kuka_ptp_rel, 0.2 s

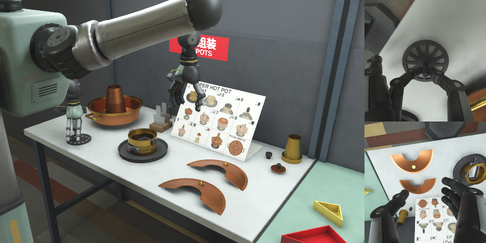R joints 128 58 -124 117 -79 16 58, 463 -327 327, 1 1 -100, 5 100 1, 69, tips 0 -44 145, 23 43 147, 0 42 147, -23 43 147. L joints 83 53 -123 107 -54 -14 -1, 426 306 43, 1 0 -100, 78 63 1, 8, tips 0 15 145, 23 -91 139, 0 -11 146, -23 -92 138. Torso joints 848. Base. Camera -437 -977 748, 73 55 -40, 60 -80 1

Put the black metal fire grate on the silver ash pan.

R: PTP_REL {A1 0.03, A2 0.06, A3 0.00, A4 0.07, A5 -0.01, A6 -0.02, A7 0.01}
R: GRIP(70.0)
L: PTP_REL {A1 0.79, A2 0.46, A3 0.33, A4 0.95, A5 -1.00, A6 0.15, A7 0.51}
L: GRIP(0.0)
L: SET_index({index_x 0.0, index_y 4.6, index_z 2.3})
